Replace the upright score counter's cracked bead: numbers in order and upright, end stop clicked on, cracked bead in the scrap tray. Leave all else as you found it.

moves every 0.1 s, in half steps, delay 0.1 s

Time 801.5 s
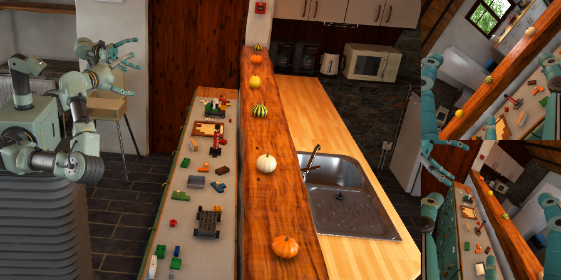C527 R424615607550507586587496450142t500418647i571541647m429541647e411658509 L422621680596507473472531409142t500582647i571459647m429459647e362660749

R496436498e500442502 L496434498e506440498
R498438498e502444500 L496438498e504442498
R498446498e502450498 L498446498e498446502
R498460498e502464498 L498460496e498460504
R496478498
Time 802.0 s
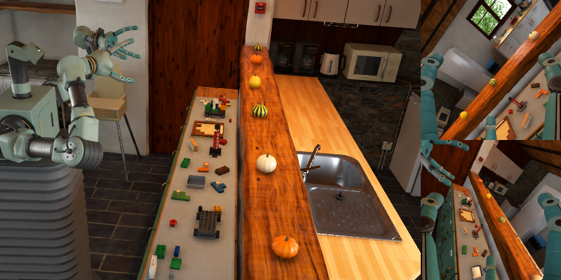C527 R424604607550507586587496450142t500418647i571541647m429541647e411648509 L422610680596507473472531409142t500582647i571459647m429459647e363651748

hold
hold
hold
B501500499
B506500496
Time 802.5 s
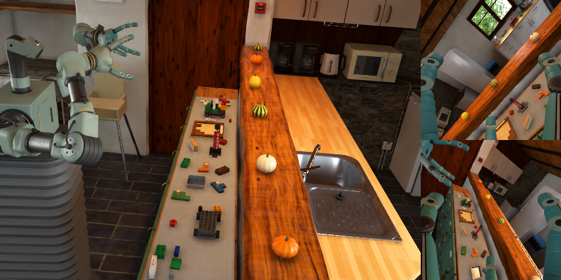C527 R424601607550507586587496450142t500418647i571541647m429541647e411646509 L422608679596507473472531409142t500582647i571459647m429459647e362648749

B516500491
L502498498 B528499485
B537498479
B545498475
B549498473
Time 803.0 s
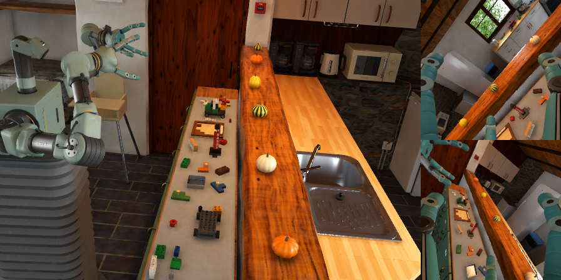C527 R435601602554507584584496446142t500418647i571541647m429541647e420646504 L436607675594507468467531411142t500582647i571459647m429459647e386648746

B551498472
B550498472
B546498473
B540498477
B531499482
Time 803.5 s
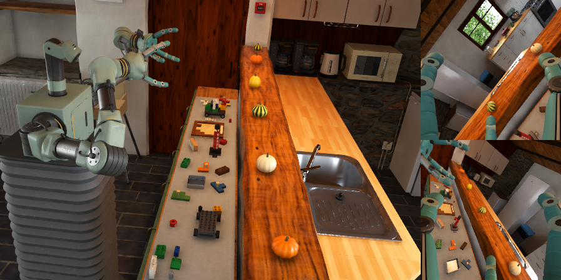C527 R461602589562507578578496438142t500418647i571541647m429541647e434645494 L469608662591507459459531415142t500582647i571459647m429459647e423647738

B521499488
B510500494
hold
hold
hold
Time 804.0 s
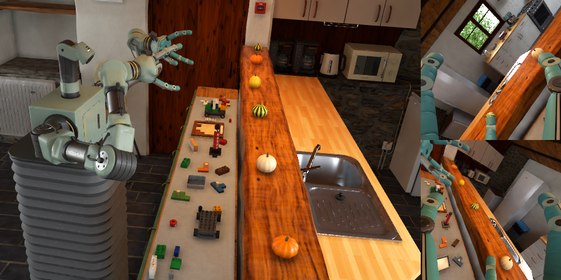C527 R466601585565507576576496436142t500418647i571541647m429541647e436645491 L477607657590507456456532416142t500582647i571459647m429459647e431647736

hold
hold
hold
hold
hold
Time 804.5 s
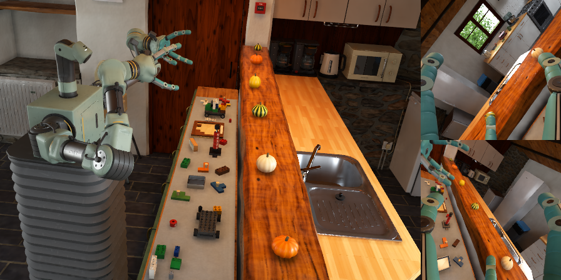C527 R468602585565507576576497435142t500418647i571541647m429541647e437646491 L478608657589508456456531416142t500582647i571459647m429459647e432648736

hold
hold
hold
hold
hold
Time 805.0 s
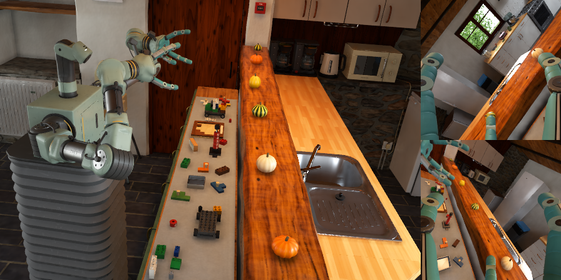C527 R466601585565507576576496435142t500418647i571541647m429541647e437646491 L477607657590507456456531416142t500582647i571459647m429459647e431648736

L505512505493490505500t500497500i498501500m502501500
L508528513483480510500t500489500i490506500m510506500
L515540520476470515500t500488500i490506500m510506500
L517546522472464520500t500490500i490506500m510505500
L521548523473462522500t500493500i491505500m509505500
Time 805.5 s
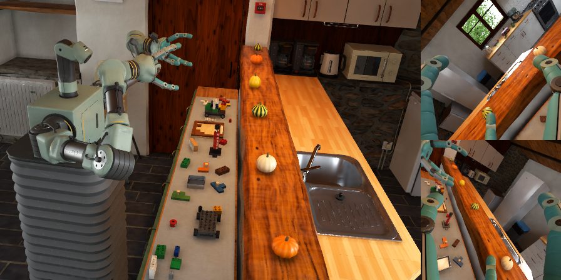C527 R467601585565507576576496436142t500418647i571541647m429541647e437646491 L480612660593509465463522410125t500571647i561465647m439465647e432647736

L523548523473462522500t500494500i490505500m510506500
L525546523473462522500t500495500i490505500m509506500
L525546523471462522500t500494500i491506500m509506500
L523546523471462522500t500493500i491506500m510506500
L521546523471460520500t500492500i490506500m510505500e512474486
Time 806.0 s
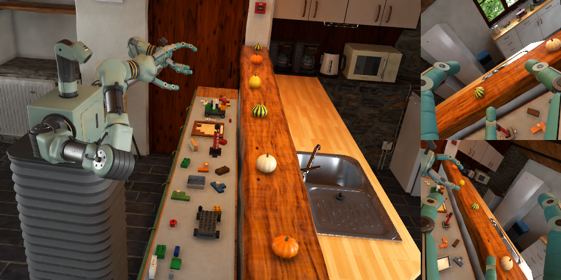C527 R467601585565507576576496435142t500418647i571541647m429541647e437646491 L485622665597519486486500401098t500561647i548472647m452473647e435644733

L519548524471460520500t500492500i490506500m510506500e495460493
L519548524472460520500t500492500i490506500m510506500e485450496
L520546526471462520500t500492500i489506500m510506500e481450497
L522544527471462520500t500491500i489506500m511506500e485454494
L524544527471462520500t500489500i490505500m510505500e495462491
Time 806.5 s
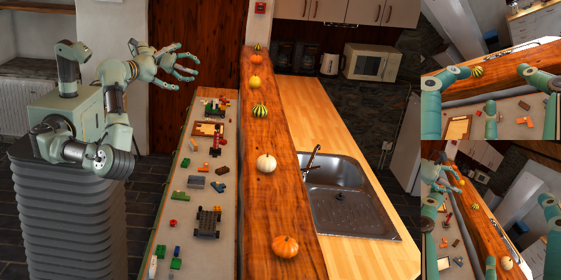C527 R467601585565507576576496436142t500418647i571541647m429541647e437645491 L489631670595530504510483402070t500550647i535480647m465480647e434638732

L524546527473462522500t500488500i495503500m505503500e504470485
L524546527473462522500t500487500i497502500m504502500e508474483
L526544525473462522500t500497499i498502499m503502499e512478484
L524544525471460520500t500489496i484509493m516509493e512482486
L524544527471462520500t500496500i499500500m501500500e512484482
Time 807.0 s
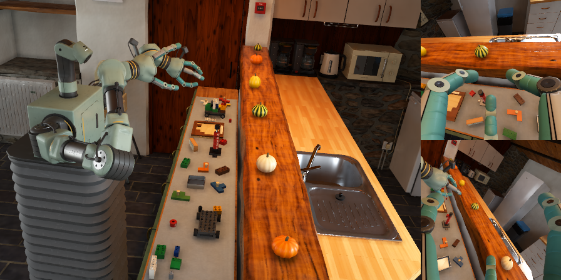C527 R467601585565507576576496435142t500418647i571541647m429541647e437645491 L495641676586547522539467414044t500534646i525486646m476486646e434631730

L524544527471462520500t500490498i490505496m510506496e512490486
L524546527471462522500t500482493i482510490m518510490e512490486
L526546527471462522500t500501501i506497502m494497502e514492486
L526546527471462520500e512494488
L526548527472462520500e516500488
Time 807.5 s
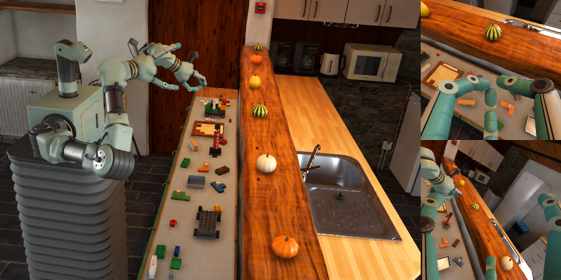C527 R467601585565507576576496435142t500418647i571541647m429541647e437645491 L500651682571563531564460435018t500521644i513492642m487492642e435629728

L526548527472462520500e519506489
L526550527471462520500
L526552529471462520500
L526554529471462520500
L526554529471462522500
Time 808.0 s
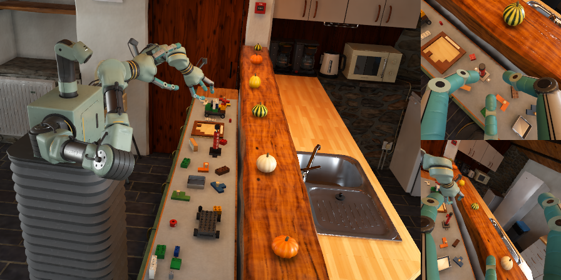C527 R467601585565507576576496435142t500418647i571541647m429541647e437645491 L505661687553578533583460462040t500529647i524486647m476486647e439632726

L526556529471462522500
L524558529473462522500
L524560529472462520500
L526560529472462520500
L526562529471462520500
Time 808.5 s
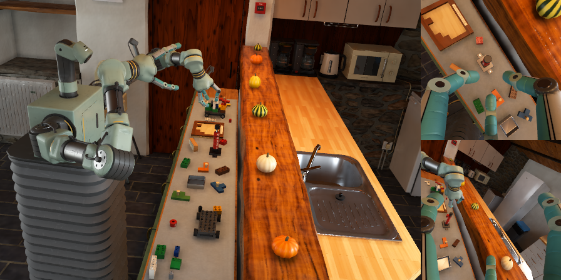C527 R467601585565507576576496435142t500418647i571541647m429541647e437645491 L510673693533590528594468491040t500529647i525486647m476486647e443637725

L526564529471462520500
L526564531471462520500
L526566531472462520500
L526568531472462520500
L524570529472462520500
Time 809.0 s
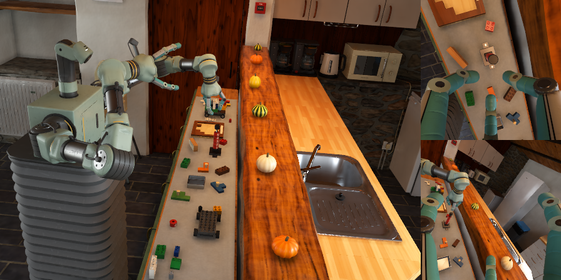C527 R467601585565507576576496435142t500418647i571541647m429541647e437645491 L515686698514598515596483520040t500529647i525486647m476486647e447644724

L522566529472464518500
L520560526476468515500
L513542518484478512500
hold
L500506502496494503500
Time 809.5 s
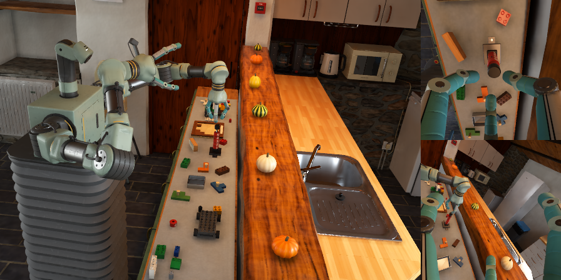C527 R467601585565507576576496435142t500418647i571541647m429541647e437645491 L519698703500600501591499542040t500529647i525486647m476486647e451650721

hold
hold
hold
hold
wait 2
L495494497
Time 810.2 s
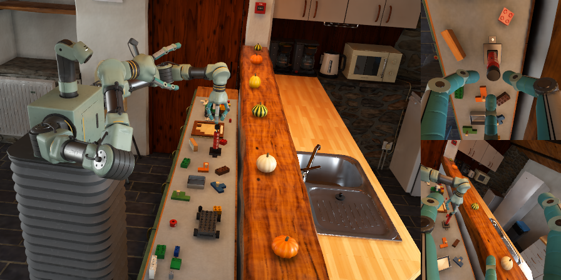C527 R467601585565507576576496435142t500418647i571541647m429541647e437645491 L519699703500600500590500543040t500529647i525486647m476486647e451651721

hold
hold
hold
hold
L502518498
L506538499
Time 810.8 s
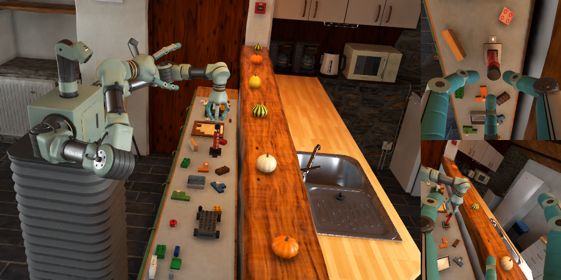C527 R467601585565507576576496436142t500418647i571541647m429541647e437645491 L519699703500600500590500543040t500529647i525486647m476486647e451650721

L506554497
L504554497
L500538498
L498520498
hold
